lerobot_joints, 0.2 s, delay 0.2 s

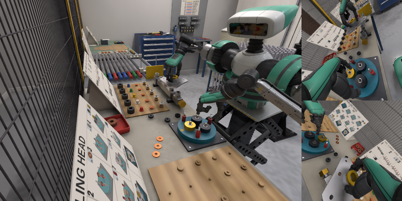R joints 112 78 -78 139 86 -73 38, 406 -167 155, 0 1 -100, 90 44 0, 39, tips 15 19 124, 24 73 125, 6 74 125, -10 43 55, -22 42 51. L joints 53 64 -27 134 89 -79 -2, 398 145 106, 0 0 -100, -49 87 0, 43, tips 15 -7 125, 15 -88 126, 6 -44 74, -10 -40 66, -21 -39 59. Torso joints 192. Base. Camera 807 591 480, -29 -83 -48, -95 32 1
{"right_j1.pos": 111.5, "right_j2.pos": 77.7, "right_j3.pos": -78.2, "right_j4.pos": 139.1, "right_j5.pos": 86.0, "right_j6.pos": -72.6, "right_j7.pos": 38.5, "right_grip.pos": 41, "right_thumb_x.pos": 15.2, "right_thumb_y.pos": 19.1, "right_thumb_z.pos": 124.1, "right_index_x.pos": 23.7, "right_index_y.pos": 72.9, "right_index_z.pos": 125.0, "right_middle_x.pos": 6.3, "right_middle_y.pos": 73.7, "right_middle_z.pos": 125.3, "right_ring_x.pos": -10.0, "right_ring_y.pos": 43.4, "right_ring_z.pos": 55.4, "right_little_x.pos": -21.9, "right_little_y.pos": 41.9, "right_little_z.pos": 50.8, "left_j1.pos": 52.9, "left_j2.pos": 64.2, "left_j3.pos": -27.3, "left_j4.pos": 133.6, "left_j5.pos": 89.0, "left_j6.pos": -78.7, "left_j7.pos": -2.3, "left_grip.pos": 45, "left_thumb_x.pos": 14.9, "left_thumb_y.pos": -7.4, "left_thumb_z.pos": 124.7, "left_index_x.pos": 14.9, "left_index_y.pos": -87.6, "left_index_z.pos": 125.9, "left_middle_x.pos": 6.5, "left_middle_y.pos": -43.7, "left_middle_z.pos": 73.7, "left_ring_x.pos": -10.0, "left_ring_y.pos": -40.5, "left_ring_z.pos": 65.7, "left_little_x.pos": -21.1, "left_little_y.pos": -39.3, "left_little_z.pos": 59.5, "t1.pos": 192.0, "forward.pos": 0.0, "left.pos": 0.0, "turn_left.pos": 0.0}

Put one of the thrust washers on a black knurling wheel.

{"right_j1.pos": 111.6, "right_j2.pos": 77.7, "right_j3.pos": -78.1, "right_j4.pos": 139.1, "right_j5.pos": 86.2, "right_j6.pos": -72.7, "right_j7.pos": 38.5, "right_grip.pos": 25, "right_thumb_x.pos": 18.8, "right_thumb_y.pos": 53.1, "right_thumb_z.pos": 113.1, "right_index_x.pos": 21.9, "right_index_y.pos": 55.1, "right_index_z.pos": 120.2, "right_middle_x.pos": 6.0, "right_middle_y.pos": 57.7, "right_middle_z.pos": 120.3, "right_ring_x.pos": -10.1, "right_ring_y.pos": 43.7, "right_ring_z.pos": 55.2, "right_little_x.pos": -21.5, "right_little_y.pos": 41.9, "right_little_z.pos": 50.8, "left_j1.pos": 52.9, "left_j2.pos": 64.3, "left_j3.pos": -27.3, "left_j4.pos": 133.6, "left_j5.pos": 89.0, "left_j6.pos": -78.6, "left_j7.pos": -2.3, "left_grip.pos": 75, "left_thumb_x.pos": 14.9, "left_thumb_y.pos": 11.6, "left_thumb_z.pos": 123.7, "left_index_x.pos": 14.9, "left_index_y.pos": -105.6, "left_index_z.pos": 123.9, "left_middle_x.pos": 6.5, "left_middle_y.pos": -43.0, "left_middle_z.pos": 73.3, "left_ring_x.pos": -10.1, "left_ring_y.pos": -40.5, "left_ring_z.pos": 65.5, "left_little_x.pos": -20.9, "left_little_y.pos": -39.4, "left_little_z.pos": 59.5, "t1.pos": 192.1, "forward.pos": 0.0, "left.pos": 0.0, "turn_left.pos": 0.0}
